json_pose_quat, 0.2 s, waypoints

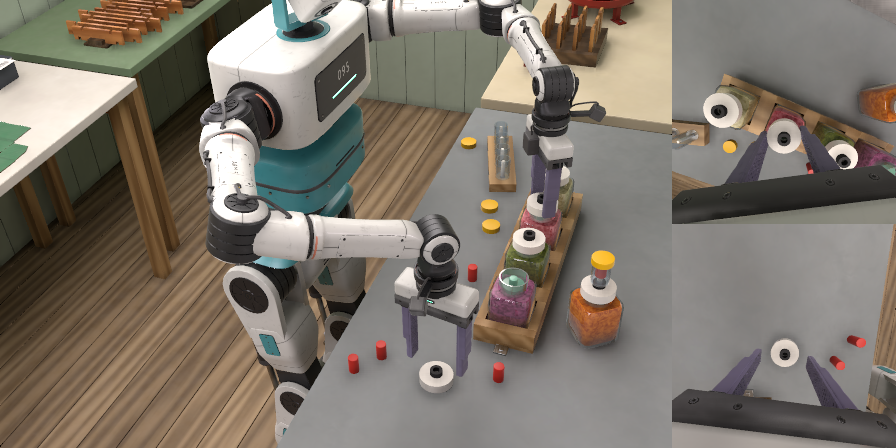R 464 -321 60, 0 0 -100, -100 9 0, 82. L 525 89 128, 0 0 -100, 57 -82 0, 58. Base. Camera 825 -1224 1096, -41 68 -61, 89 46 -8
{"right": {"position": [0.464, -0.321, 0.060], "rotation": [0.003, -0.676, 0.737, -0.001], "gripper": 0.082}, "left": {"position": [0.525, 0.089, 0.128], "rotation": [0.000, 0.954, 0.300, 0.000], "gripper": 0.058}, "base": [0.000, 0.000, 0.000]}

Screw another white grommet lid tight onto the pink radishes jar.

{"left": {"position": [0.525, 0.089, 0.125], "rotation": [0.000, 0.998, 0.064, 0.000], "gripper": 0.048}}
